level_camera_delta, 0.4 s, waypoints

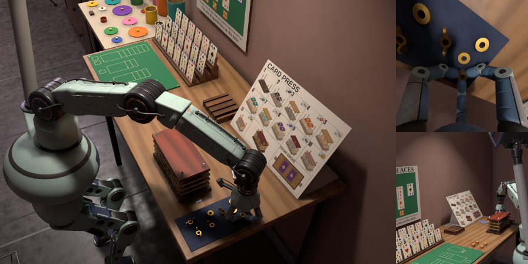R 143 1071 687, 0 100 0, 89 0 45, 15, tips 0 -16 132, 14 8 132, -13 7 132. Base. Camera 1079, 0 71 71, 100 0 0

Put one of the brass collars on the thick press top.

R425394569500500500485t500502499i496498498m504498497
